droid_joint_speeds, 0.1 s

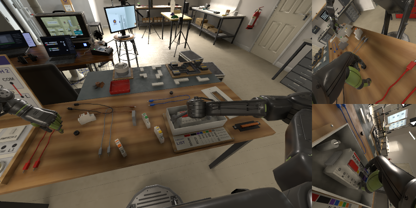R joints 82 55 -102 124 30 -93 65, 450 -295 77, 0 -52 -85, 100 -1 1, 25, tips 11 19 124, 15 73 125, 6 45 63, -10 43 56, -22 42 51. L joints 59 57 -50 58 104 -104 -105, 455 430 76, 0 1 -100, 25 97 1, 28, tips 15 -17 124, 15 -77 125, 6 -44 74, -10 -40 66, -21 -39 60. Torso joints 443. Camera 100 -12 562, 68 -11 -73, -16 -99 0

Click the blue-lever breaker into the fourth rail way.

[-0.10, -0.06, 0.01, -0.07, -0.07, -0.03, 0.20, 0.90, 0.000, 0.000, 0.000, 0.000, 0.000, 0.000, 0.000, 0.000, 0.000, 0.000, 0.000, 0.000, 0.000, 0.000, 0.000, 0.02, -0.02, -0.01, -0.04, -0.01, -0.01, -0.01, 0.70, 0.000, 0.000, 0.000, 0.000, 0.000, 0.000, 0.000, 0.000, 0.000, 0.000, 0.000, 0.000, 0.000, 0.000, 0.000, -0.001]
